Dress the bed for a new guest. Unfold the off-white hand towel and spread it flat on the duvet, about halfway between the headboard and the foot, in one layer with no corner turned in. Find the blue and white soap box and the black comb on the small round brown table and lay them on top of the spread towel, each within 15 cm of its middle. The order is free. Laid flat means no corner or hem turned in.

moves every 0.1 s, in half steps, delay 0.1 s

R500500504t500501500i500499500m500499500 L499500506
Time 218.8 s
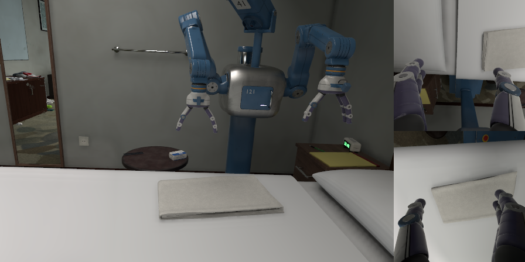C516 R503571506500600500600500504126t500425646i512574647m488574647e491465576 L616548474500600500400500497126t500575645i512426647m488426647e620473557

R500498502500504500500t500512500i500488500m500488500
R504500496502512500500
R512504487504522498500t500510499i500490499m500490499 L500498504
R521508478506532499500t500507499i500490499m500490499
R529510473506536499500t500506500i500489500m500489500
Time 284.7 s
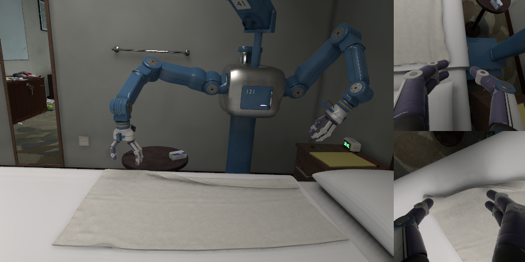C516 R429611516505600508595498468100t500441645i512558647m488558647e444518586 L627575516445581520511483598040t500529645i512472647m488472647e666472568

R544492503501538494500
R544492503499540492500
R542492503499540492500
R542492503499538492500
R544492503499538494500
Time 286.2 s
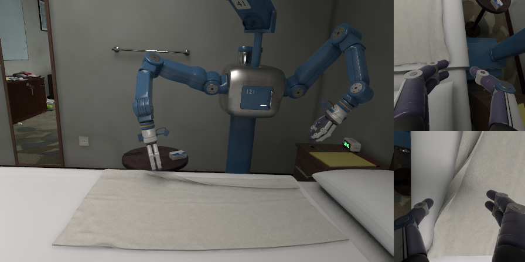C516 R462610505522597491521487403100t500441645i512558647m488558647e446514585 L627575516445581520511483598040t500529645i512472647m488472647e666472568

hold
hold
hold
R496498483498504502500
R496504451496510502500
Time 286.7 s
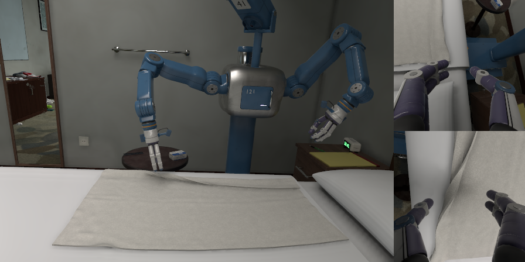C516 R464610504523597490515487402100t500441645i512558647m488558647e446513584 L627575516445581520511483598040t500529645i512472647m488472647e666472568

R506516430494512503500
R516524429494512501500 L504500502500500500500
R523532440492512501500
R527536459492512501500
R532532486494508499500
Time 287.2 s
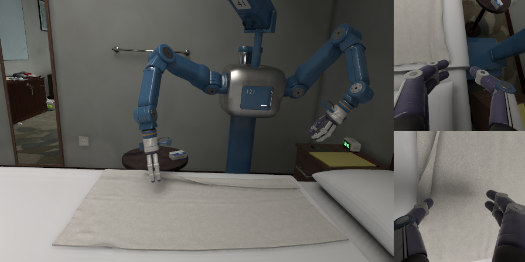C516 R466616487520597485506483402100t500441645i512558647m488558647e462504560 L627575516445581520511483598040t500529645i512472647m488472647e666472568

R537520510496502496500
R546508536499500494500
R554500553499498492500
R561496560501498490500
R568496558501498488500
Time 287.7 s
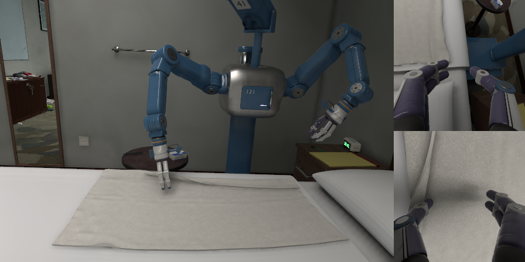C516 R477621489523596482503481402100t500441645i512558647m488558647e465504557 L627575516445581520511483598040t500529645i512472647m488472647e666472568

R577496549501498488500
R582496542502498486500
R585494530502498486500
R588494523500498486500
R591496515500498486500
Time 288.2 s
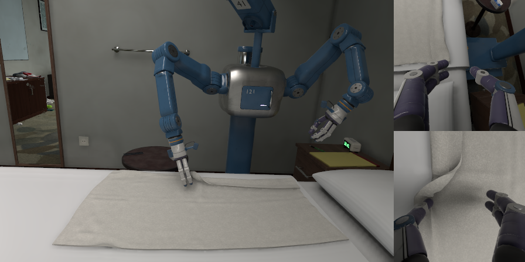C516 R498622497534593483503481402100t500441645i512558647m488558647e467500556 L627575516445581520511483598040t500529645i512472647m488472647e666472568

R596498509500498484500
R596498505500498484500
R592498505498496484500
R588498506498496484500t500499501
R580498505500498486500
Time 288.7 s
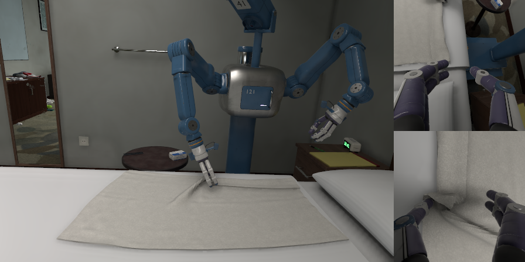C516 R522622499544588485503481402100t500441645i512558647m488558647e486496544 L627575516445581520511483598040t500529645i512472647m488472647e666472568

R562498503499500490500
R548498504499500492500
R526498503
R510498503t500500499
hold
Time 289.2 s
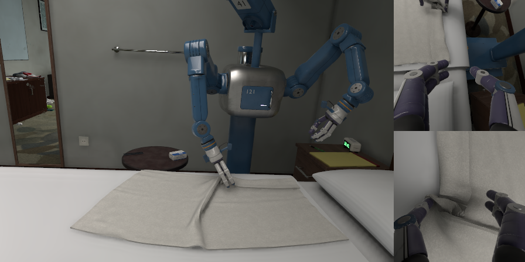C516 R537622499551585486504481402100t500441646i512558647m488558647e500495538 L627575516445581520511483598040t500529645i512472647m488472647e666472568

hold
hold
R500496504t500497500i500501500m500501500 L500500502
R496484504t500484499i500513500m500513500 L492510497500500498500
R492468503t500481499i500511501m500510501 L485522490
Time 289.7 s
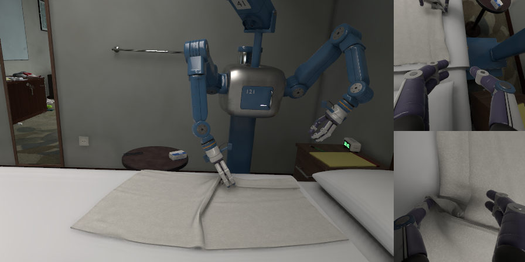C516 R537622499551585485503481402100t500441645i512558647m488558647e500495538 L627575516445581520511483598040t500529645i512472647m488472647e666472568

R481452504t500487499i500511500m500510500 L478536485500502496500
R470442502t500497500m500505499 L472544479503502494500
R445450504503506510500t500502501m500504500 L469548476503502494500
R419462506508512521500m500502500 L467548476501502494500
R398472508511514527500 L466548478501500494500
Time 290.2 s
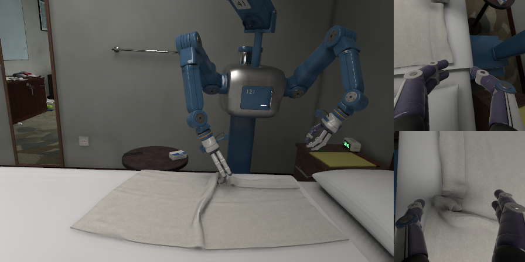C516 R531611499550585485502481402126t500424645i512573647m488572646e490488547 L621584511448583523512481597040t500529645i512472647m488472647e653475557

R392480511511514529500 L468544480501500494500
R386484511512514532500 L468546478500500496500
R382486510512516534500 L469546476500502496500
R376488509512518536500 L469550476501502494500
R378494512512518538500 L467548476501502494500
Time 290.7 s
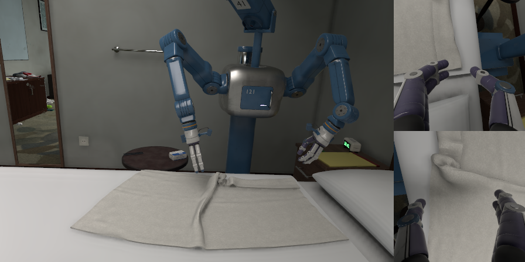C516 R505606500527595488494489401126t500426646i512573647m488573647e472488561 L613597505453585525513478597040t500529645i512472647m488472647e639484546

R382502514514518536500 L466548478501500494500
R382508512514518536500 L467548476500500496500
R382514512514518536500 L469550476500500496500
R382518512512518538500 L466548478501502494500
R386522513512518538500 L470540480
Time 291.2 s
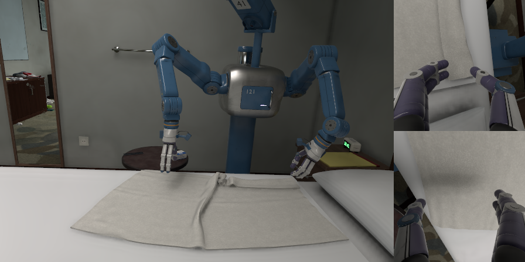C516 R475608501498600495481495402126t500426646i512573647m488573647e464493565 L605610498458586527513476596040t500529645i512472647m488472647e629496538

R388522511512518536500 L476532485500500496500
R404524509509512527500 L487518492500500498500
R422528509506508517500
R443526509503504508500
R461520507
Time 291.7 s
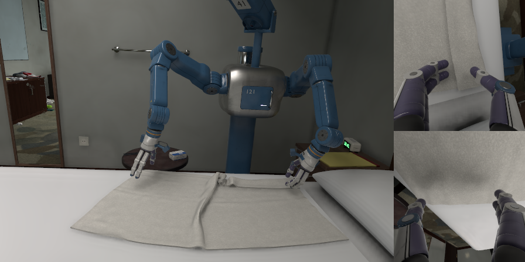C516 R449615502475597505470497405126t500426646i512573647m488573647e463501560 L600617494461588529513474596040t500529645i512472647m488472647e624504534

R479512508 L500498504
hold
hold
hold
hold
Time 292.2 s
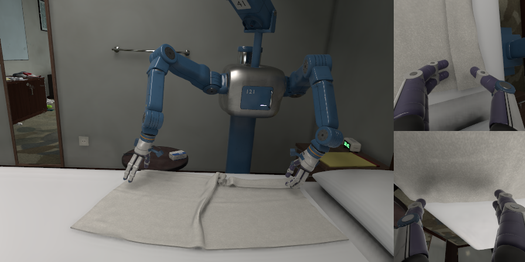C516 R444619501473596505469497405126t500426646i512573647m488573647e463503559 L600617494461588528513475596040t500529645i512472647m488472647e624504534

hold
hold
L502496504
hold
hold
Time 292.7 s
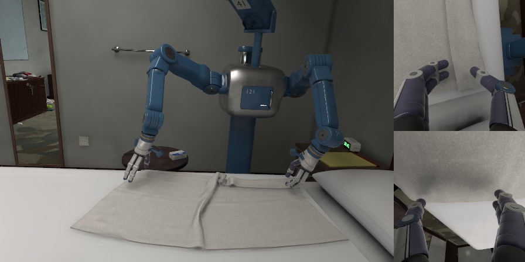C516 R444619501473596505469496405126t500426646i512573647m488573647e463503559 L600617494461588528513475596040t500529645i512472647m488472647e624504534

hold
R497514510 L499510508
R497530510 L499522512
R499532510 L498526516
R497522508 L498516514
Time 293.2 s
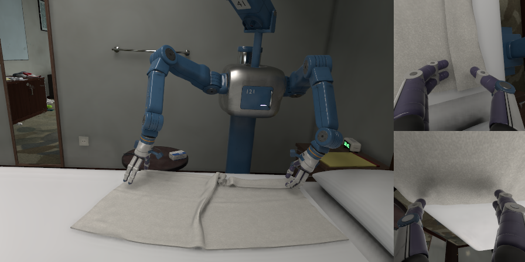C516 R444622502473596505469497405126t500426646i512573647m488573647e464505557 L600620495461588528513475596040t500529645i512472647m488472647e624505534

R487508509500498502500 L498506518
R473500507500494502500 L498500520
R457496503500488500500 L497498524
R444496499500484500500 L499498528
R436496498500482500500 L498498532500502502500
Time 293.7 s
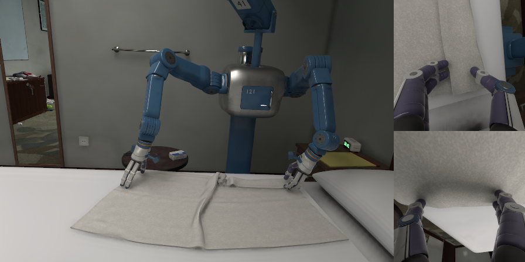C516 R439625501472596504474497404126t500425646i512573647m488573647e463508556 L600622499461588528513475596040t500529645i512472647m488472647e624504534

R432494496500482500500 L498498534
R432494492500482502500 L498496534500504504500
R433494488500482502500 L500496536499506506500
R435494486500484502500 L500498536501506506500
R437492485500484502500 L499498538501506506500
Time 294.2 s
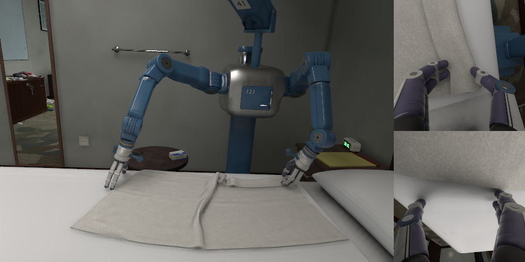C516 R422625497472596500490497401126t500425646i512573647m488573647e460514557 L600622507460587529516476596040t500529645i512472647m488472647e623501536

R445494485500484502500 L500498536499504506500
R455494489500486502500 L500498532500504504500
R468494494500490502500 L499498526500504504500
R480494500500494500500 L500498520
R491494505 L499498512502502502500
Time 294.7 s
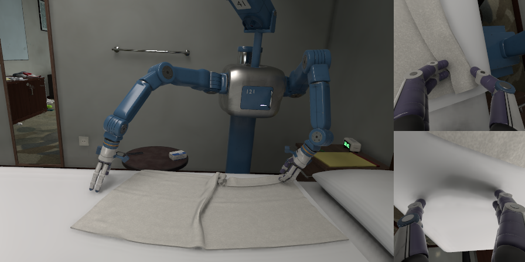C516 R408625492472596497502497400126t500425646i512573647m488573647e462522552 L600622514457585531521476595040t500529645i512472647m488472647e623499537

hold
hold
L500498504
L499498506
R505486511500500502500 L498498514500502502500
